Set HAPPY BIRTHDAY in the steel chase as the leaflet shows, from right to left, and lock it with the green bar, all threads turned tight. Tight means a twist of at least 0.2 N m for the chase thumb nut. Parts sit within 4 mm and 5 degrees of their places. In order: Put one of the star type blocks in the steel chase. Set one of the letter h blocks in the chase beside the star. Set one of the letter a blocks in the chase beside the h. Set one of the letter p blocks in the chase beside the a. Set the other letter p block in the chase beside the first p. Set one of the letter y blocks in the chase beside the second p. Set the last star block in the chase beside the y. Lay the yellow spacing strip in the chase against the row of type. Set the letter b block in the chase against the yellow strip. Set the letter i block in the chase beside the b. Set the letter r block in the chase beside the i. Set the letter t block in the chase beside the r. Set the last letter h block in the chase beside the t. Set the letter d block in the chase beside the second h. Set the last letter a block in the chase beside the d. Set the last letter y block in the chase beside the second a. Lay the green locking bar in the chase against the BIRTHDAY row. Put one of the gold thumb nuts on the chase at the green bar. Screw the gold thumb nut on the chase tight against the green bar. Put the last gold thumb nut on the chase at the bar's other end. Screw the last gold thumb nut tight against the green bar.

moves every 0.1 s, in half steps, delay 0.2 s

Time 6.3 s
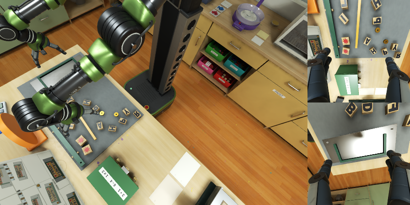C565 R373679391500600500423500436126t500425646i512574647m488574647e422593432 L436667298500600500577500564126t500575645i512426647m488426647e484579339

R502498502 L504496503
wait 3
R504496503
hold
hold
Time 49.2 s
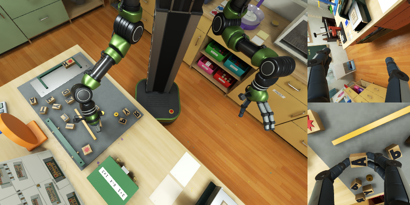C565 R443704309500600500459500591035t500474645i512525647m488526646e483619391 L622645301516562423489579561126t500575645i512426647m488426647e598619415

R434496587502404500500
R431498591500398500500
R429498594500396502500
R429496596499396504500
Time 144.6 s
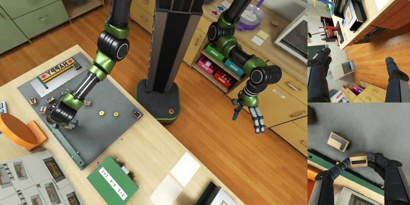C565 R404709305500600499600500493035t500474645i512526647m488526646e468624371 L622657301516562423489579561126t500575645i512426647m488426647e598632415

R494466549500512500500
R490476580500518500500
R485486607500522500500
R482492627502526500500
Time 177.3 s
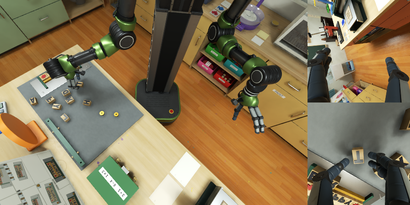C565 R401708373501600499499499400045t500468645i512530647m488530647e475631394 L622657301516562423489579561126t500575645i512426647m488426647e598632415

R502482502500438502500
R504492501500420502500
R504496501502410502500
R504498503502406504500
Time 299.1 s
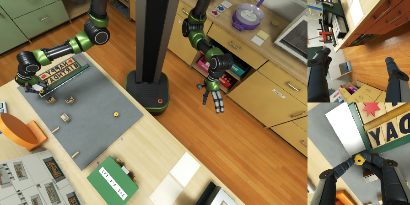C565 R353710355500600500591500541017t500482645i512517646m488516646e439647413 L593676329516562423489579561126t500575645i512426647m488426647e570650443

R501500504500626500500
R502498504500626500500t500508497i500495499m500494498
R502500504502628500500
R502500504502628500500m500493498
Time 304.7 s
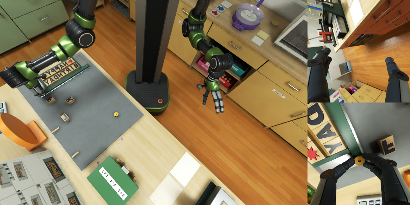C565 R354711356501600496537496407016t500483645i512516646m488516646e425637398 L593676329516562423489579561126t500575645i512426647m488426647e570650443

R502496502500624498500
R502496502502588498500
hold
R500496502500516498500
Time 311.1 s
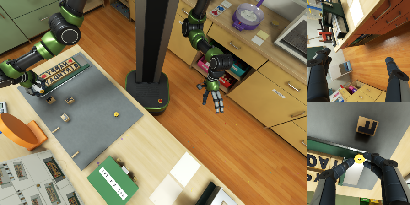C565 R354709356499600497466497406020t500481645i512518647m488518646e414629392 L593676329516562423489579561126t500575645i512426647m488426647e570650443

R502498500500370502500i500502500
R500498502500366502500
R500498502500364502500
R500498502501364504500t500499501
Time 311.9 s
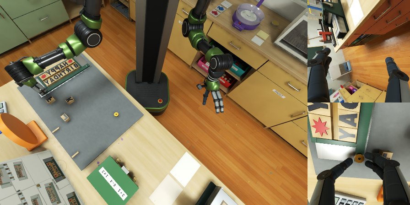C565 R353708356503600499590496457028t500477646i512522647m488522647e433643405 L593676329516562423489579561126t500575645i512426647m488426647e570650443

R500510500498420502500
R500512500498442502500
R500508500498468502500
hold
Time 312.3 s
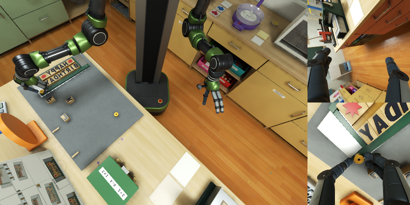C565 R354709356503600501599497517028t500477646i512522647m488522647e437646411 L593676329516562423489579561126t500575645i512426647m488426647e570650443

R502500504498496500500
hold
hold
R500500502t500505500i500496500m500496500
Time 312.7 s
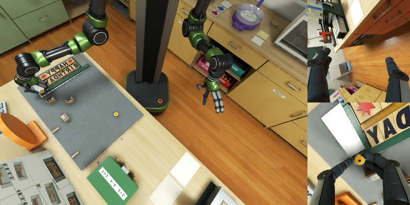C565 R353710355502600501593498536028t500477646i512522647m488522647e438646412 L593676329516562423489579561126t500575645i512426647m488426647e570650443

R500502502500502500500t500506500i500495500m500495500
Rt500506500i500495500m500495500
R502500502500504500500t500506500i500495500m500495500
R502498502500508500500t500501500i500495500m500500499
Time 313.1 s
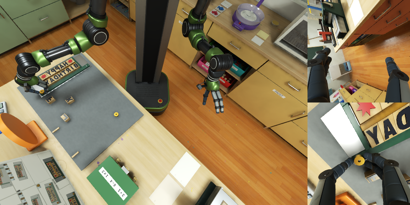C565 R353710356502600501593498536022t500480646i512519647m488519647e438646412 L593676329516562423489579561126t500575645i512426647m488426647e570650443

R502498502500520500500i500498500
R502498502500554498500t500505498i500498499m500496499
R502500504500592498500t500510497i500496498m500494499
R502498502500618498500t500508497i500498498m500495499
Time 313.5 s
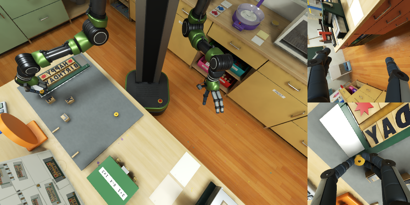C565 R353711356502600501594498533018t500482646i512516647m488518647e438646412 L593676329516562423489579561126t500575645i512426647m488426647e570650443

R502498504500630500500t500508497i500497499
R502498502502632500500t500508497i500496499m500495499
R502498502502634500500t500509497i500495499
R502498502502632500500t500509497i500494498m500493498
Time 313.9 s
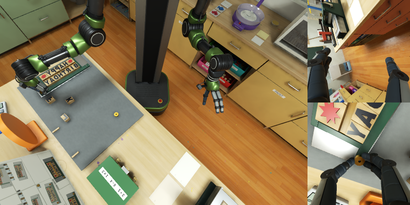C565 R353711356504600498596496471016t500483646i512515646m488517646e434644407 L593676329516562423489579561126t500575645i512426647m488426647e570650443

R502498502502632500500t500510497
R502498502502632500500
R502498502502632498500
R500498500502632498500
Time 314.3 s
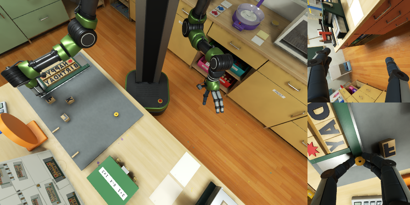C565 R354711356501600496546496412015t500484646i512515646m488517647e425638398 L593676329516562423489579561126t500575645i512426647m488426647e570650443

R502498502499626496500
R506498501499590496500m500497499
R510498501499548496500i500490497m500498500
hold
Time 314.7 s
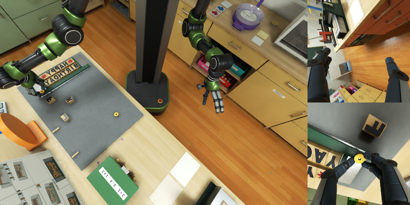C565 R353711356497600497471496404016t500483646i512519647m488512645e414629392 L593676329516562423489579561126t500575645i512426647m488426647e570650443

hold
hold
Rt500509496
Rt500508497i500488497m500499500
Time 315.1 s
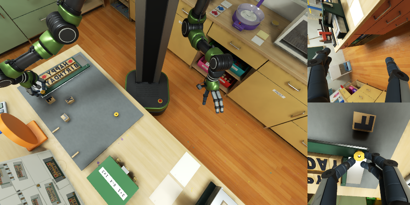C565 R353711357497600498452497412014t500484646i512520647m488510645e411627392 L593676329516562423489579561126t500575645i512426647m488426647e570650443

R502498502500500500500m500499499
hold
hold
hold
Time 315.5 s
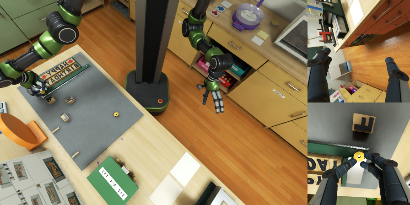C565 R353711356498600498451497413011t500487645i512520648m488510645e411627391 L593676329516562423489579561126t500575645i512426647m488426647e570650443

R502498502500500500500
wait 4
R504498499498498498500t500503499i500494498
R508498499498496498500t500499500i500501500
R508492499498486498500t500498500i500502500m500502500
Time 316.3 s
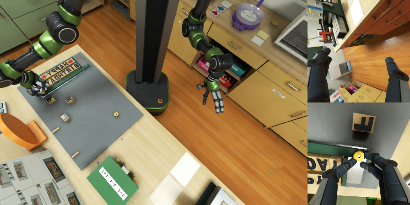C565 R353711356498600498451497413010t500487645i512519648m488509644e411627391 L593676329516562423489579561126t500575645i512426647m488426647e570650443

R506486499500470498500t500498500i500503500m500503500
R504482499500446500500t500497500i500503500m500505501
R502484500500422500500t500493500i500504499m500508501
R500490502500396502500t500493500i500501499m500508502
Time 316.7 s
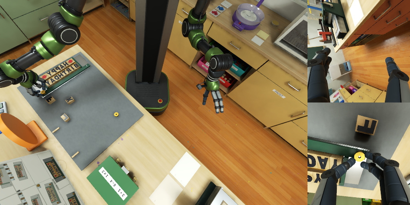C565 R354710356499600497461497408016t500484645i512523648m488511644e413628392 L593676329516562423489579561126t500575645i512426647m488426647e570650443

R498494502500378502500t500495500i500499499m500507502
R500496502500368502500i500497499
R501496504500364502500m500503501
R502498502500362502500m500502500
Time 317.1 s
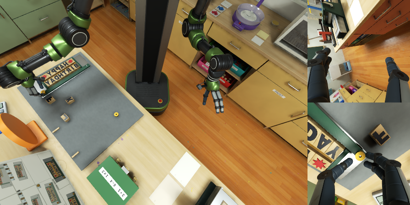C565 R353708356501600496522496403028t500477645i512524647m488519646e420634395 L593676329516562423489579561126t500575645i512426647m488426647e570650443

R502498502500362502500
R502498500500362502500
R500498502498366502500
R500502500496378502500
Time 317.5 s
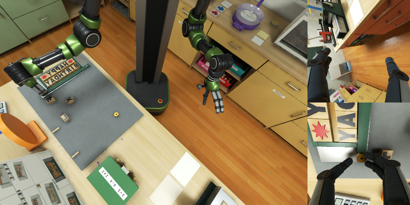C565 R354708356504600499587496450028t500477645i512522646m488522646e431641403 L593676329516562423489579561126t500575645i512426647m488426647e570650443

R498506500496394502500
R500510500496418502500
R500512502498442502500
R500510502498466502500
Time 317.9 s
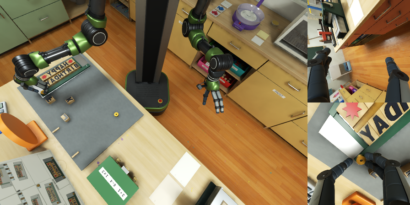C565 R353709355504600501598496519028t500477645i512522646m488522646e437645410 L593676329516562423489579561126t500575645i512426647m488426647e570650443

hold
hold
Rm500498500
hold
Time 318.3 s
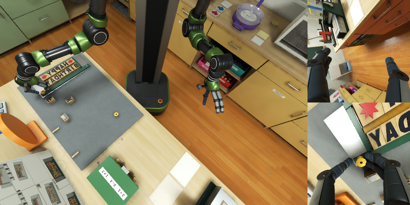C565 R353710355502600501592498539029t500477645i512522646m488524647e438646412 L593676329516562423489579561126t500575645i512426647m488426647e570650443

R502498502t500504500i500496500m500499500
R508500499t500505500
R511502495t500505500i500496500
R511502495500502500500t500505500i500496500
R506498497500504500500t500505500i500496500m500500499
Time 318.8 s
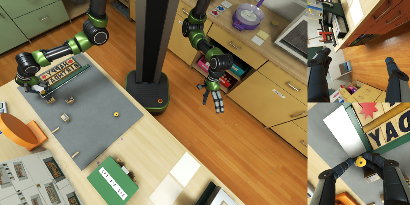C565 R354711355502600501592498538024t500480645i512519646m488523647e438646412 L593676329516562423489579561126t500575645i512426647m488426647e570650443

R504498501500508500500t500501500i500496500m500501500
R502498502500520500500t500502499i500499500m500499500
R502498502500556500500t500505498i500498499m500496500
R502498502500594498500t500509496i500496498m500493498
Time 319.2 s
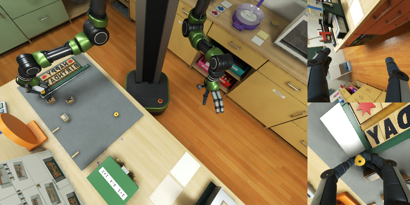C565 R355711355502600501593498536020t500482646i512516647m488523646e439646412 L593676329516562423489579561126t500575645i512426647m488426647e570650443

R502498504500620500500t500510496i500495498m500493498
R502498504500630500500
R502496502502634500500
R502496502502636500500
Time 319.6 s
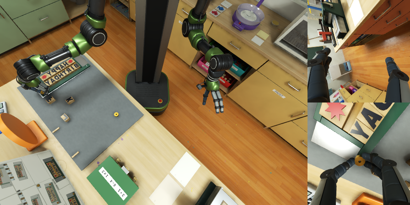C565 R355711355503600499598496483016t500484645i512516646m488518645e437645409 L593676329516562423489579561126t500575645i512426647m488426647e570650443

R502496502502636500500
R502496502502634500500i500495498
R502496500502634500500
R502496500502634500500
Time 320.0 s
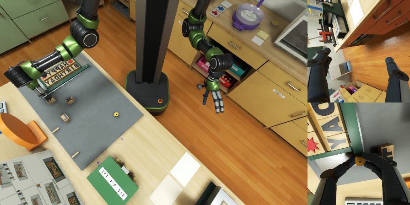C565 R355711355502600497556496417016t500484645i512516646m488518645e429640400 L593676329516562423489579561126t500575645i512426647m488426647e570650443

R500496500502634498500
R502496500500626498500
R506496501499590496500
R510496501499548496500
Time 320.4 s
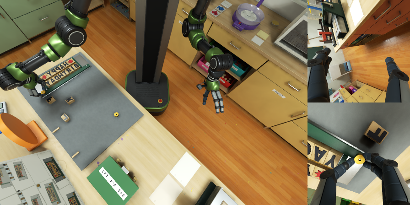C565 R354711355498600497480497402018t500482645i512519646m488516645e418632393 L593676329516562423489579561126t500575645i512426647m488426647e570650443

hold
hold
hold
hold
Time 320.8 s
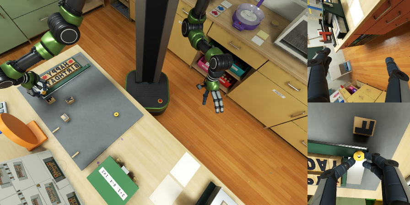C565 R355711356498600498452497412017t500484645i512520647m488516645e413628392 L593676329516562423489579561126t500575645i512426647m488426647e570650443

Rt500506498
R502498502500500500500
hold
Ri500490497
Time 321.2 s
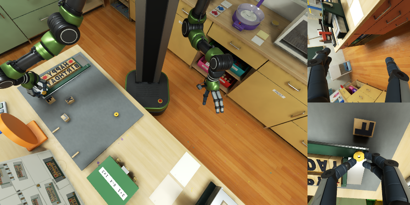C565 R355711355498600498452497412014t500487644i512520647m488516645e413627391 L593676329516562423489579561126t500575645i512426647m488426647e570650443

hold
R502498502500500500500
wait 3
Rt500505498
R504498501t500502499i500496499
R506496499498498498500t500499500i500501500
R506488499498486498500t500498500i500502500m500502500
R504482499500470498500t500497500i500503500m500503500
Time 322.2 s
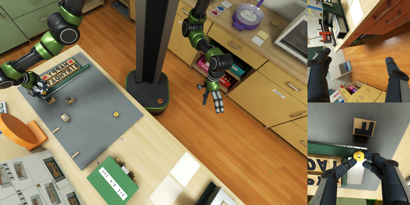C565 R355711355498600498452497412014t500487644i512520647m488516645e412627391 L593676329516562423489579561126t500575645i512426647m488426647e570650443

R502478500500446500500t500497500m500503500
R500482502500424502500t500498500m500501500
R500490502500398502500t500496501i500499500m500501501
R500494502500380502500t500495501m500502502
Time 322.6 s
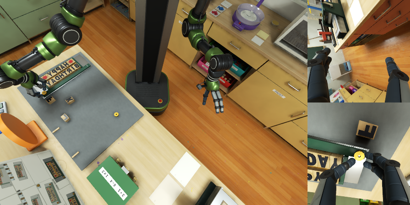C565 R355709355500600497466497406020t500483644i512523647m488518645e415629392 L593676329516562423489579561126t500575645i512426647m488426647e570650443

R500496502500370502500m500503502
R500496502500368502500
R500498502500366502500
R500498502500366502500t500499500m500501500
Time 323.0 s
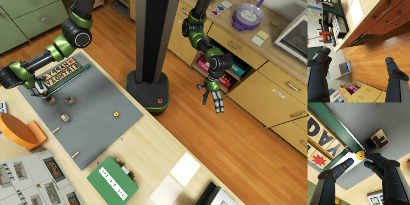C565 R355708355501600497531496405025t500479645i512522647m488520646e424636396 L593676329516562423489579561126t500575645i512426647m488426647e570650443

R502498502500366502500
R502498502498368502500
R500502502498380502500
R500506500498396502500
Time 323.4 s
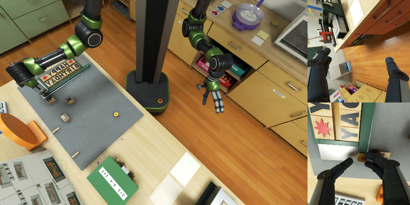C565 R355708355503600499590496456027t500477645i512522647m488521647e433643405 L593676329516562423489579561126t500575645i512426647m488426647e570650443

R500510500498420502500
R500514502498442502500
R501514504498468500500m500501501
Rm500501501
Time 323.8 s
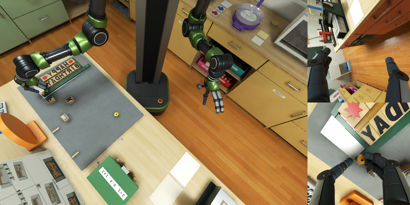C565 R355708355503600501599497515027t500477645i512522647m488521646e438646411 L593676329516562423489579561126t500575645i512426647m488426647e570650443

R501512506500496500500m500502502
hold
hold
R503512506
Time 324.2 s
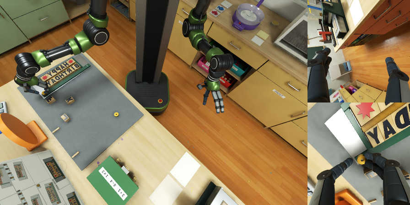C565 R355708354502600500594498534027t500477645i512522647m488521645e438646412 L594676329516562423489579561126t500575645i512426647m488426647e570650443

R505514505t500504500i500495500m500499502
R511520505502502500500m500497501
R516526502t500504500i500494500
R516526502502504498500t500504500i500494500m500497501
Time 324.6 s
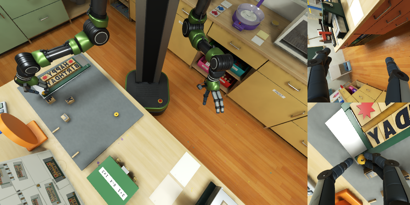C565 R355708354502600500594498534026t500478645i512521647m488521646e439646412 L594676329516562423489579561126t500575645i512426647m488426647e570650443

Rt500504500i500494500
R506522501500510500500t500504500i500494500
R502522500500522500500t500504500i500494499m500507503
R502522502502556498500t500501500i500499500m500507504
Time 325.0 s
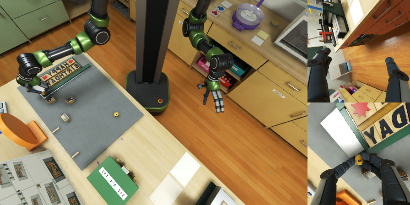C565 R357709354502600500594498533013t500483645i512513647m488515643e439646412 L594676329515562423489579561126t500575645i512426647m488426647e570650443

R504522501502592498500t500503498i500497498m500504503
R504520501502620498500t500505498i500495498m500502503
R504520501502630500500
R502520502502634500500
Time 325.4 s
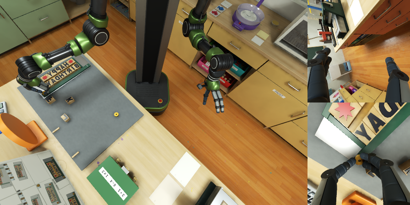C565 R357709354503600499600497499011t500485645i512511647m488515642e438646410 L594676329515562423489579561126t500575645i512426647m488426647e570650443

R500520502502634500500
R500520502504634499500
R500520502504634499500
R498520502504634498500
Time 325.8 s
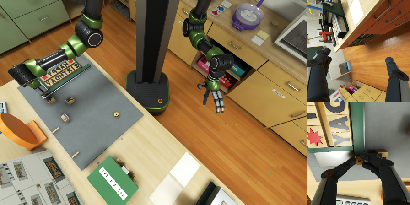C565 R357709355502600496570496429011t500485645i512511646m488515642e432642403 L594676329515562423489579561126t500575645i512426647m488426647e570650443

R498518502504634498500
R499518504504634498500
R499518504504626498500
R497518506504590498500
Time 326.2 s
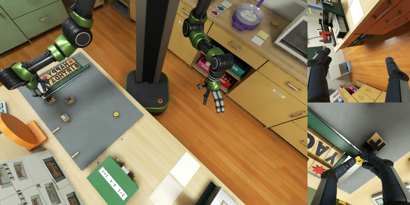C565 R358709354499600495500495400011t500485645i512511646m488514642e422635395 L594676329515562423489579561126t500575645i512426647m488426647e570650443

hold
R497518508504518498500
hold
hold
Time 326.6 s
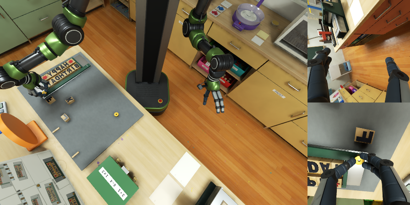C565 R358709354498600496454496411011t500485645i512511646m488514642e415629392 L594676329515562423489579561126t500575645i512426647m488426647e570650443

R496502501500500500500
hold
hold
hold
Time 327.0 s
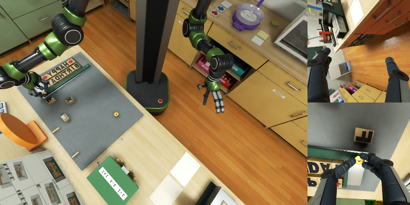C565 R358709353498600496453496412010t500485645i512510646m488514643e415629392 L594676329515562423489579561126t500575645i512426647m488426647e570650443

hold
R500500502500500500500t500506498i500496498m500503502
hold
Rt500507497i500495498m500501501
hold
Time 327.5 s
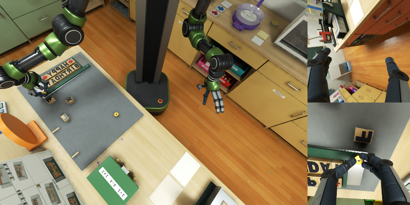C565 R358709353498600496454495411008t500486644i512510646m488513644e415630392 L593676329516562423489579561126t500575645i512426647m488426647e570650443

R500498502500500500500
hold
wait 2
R499510504502502500500
R499518508504502499500t500502499i500498498m500502501
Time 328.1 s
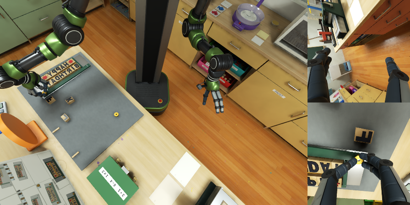C565 R358709353499600496454496411007t500488644i512510646m488513644e416630392 L593676329516562423489579561126t500575645i512426647m488426647e570650443

R499514510504490499500t500496501i500505500m500506502
R499508510502472500500t500490502i500511501m500508503
R499502508502446500500t500489502i500512501m500509503
R499500506502424500500t500488503m500510504
